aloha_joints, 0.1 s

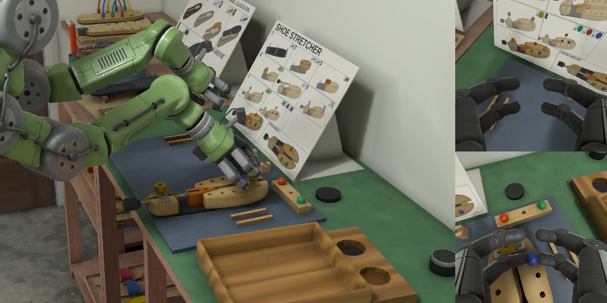R joints -28 -28 69 56 122 81 -59, 570 -89 80, 66 -26 -71, -36 -93 0, 11, tips 19 -14 131, 18 14 131, -18 15 131, -18 -15 131. L joints -9 -20 61 70 132 89 -86, 609 207 138, 61 26 -74, 40 -92 0, 28, tips 18 22 130, 18 -21 130, -18 -22 131, -18 22 131. Torso joints 743. Base. Camera -99 -1367 816, 39 82 -43, 91 -42 2
[-0.150, -0.349, 1.066, 1.229, 2.309, 1.562, -1.495, 0.22, 0.018, 0.022, 0.130, 0.018, -0.021, 0.130, -0.018, -0.022, 0.131, -0.018, 0.022, 0.131, -0.490, -0.481, 1.201, 0.977, 2.124, 1.416, -1.032, 0.09, 0.019, -0.014, 0.131, 0.018, 0.014, 0.131, -0.018, 0.015, 0.131, -0.018, -0.015, 0.131, 0.743, 0.000, 0.000, 0.000]

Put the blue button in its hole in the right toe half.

[-0.150, -0.349, 1.066, 1.229, 2.308, 1.562, -1.495, 0.22, 0.018, 0.022, 0.130, 0.018, -0.022, 0.130, -0.018, -0.022, 0.131, -0.018, 0.022, 0.131, -0.489, -0.480, 1.195, 0.976, 2.125, 1.410, -1.027, 0.09, 0.019, -0.014, 0.131, 0.018, 0.014, 0.130, -0.018, 0.006, 0.127, -0.018, -0.007, 0.127, 0.743, 0.000, 0.000, 0.000]
